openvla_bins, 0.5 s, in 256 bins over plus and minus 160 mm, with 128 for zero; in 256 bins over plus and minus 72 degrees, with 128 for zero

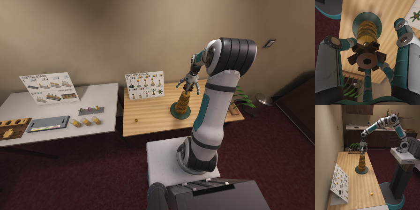R 259 -147 884, 0 55 84, 43 -75 50, 55, tips 0 -52 146, 89 -29 145, 15 23 147, -15 23 147, -89 -29 144. Base. Camera 1786, 0 -55 -83

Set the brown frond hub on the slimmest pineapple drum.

127 140 144 130 128 128 66 128 128 128 128 128 128 128 128 128 128 128 128 128 128 128 128 128 128
